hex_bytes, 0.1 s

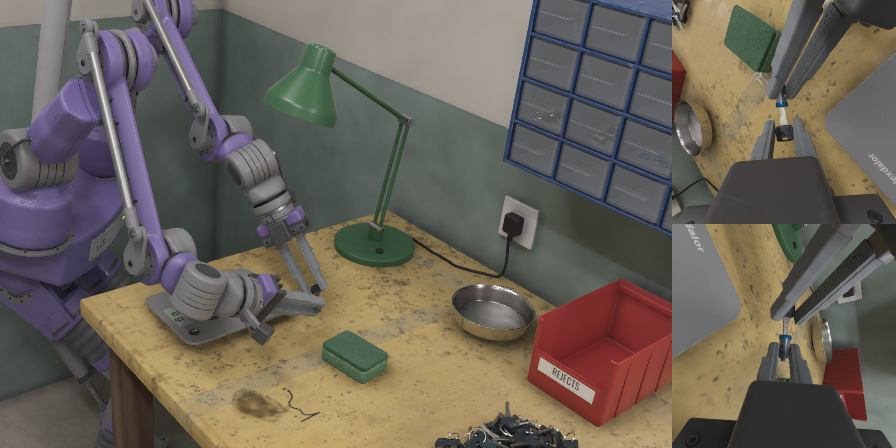R 29 772 1217, 75 39 53, 52 -85 -10, 12. L 27 760 1264, 51 82 -24, -84 54 3, 20. Camera 824, 4 45 89, 100 -9 0

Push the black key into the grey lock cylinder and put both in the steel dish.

800800800800800800FFF8297FD815800800800DD8
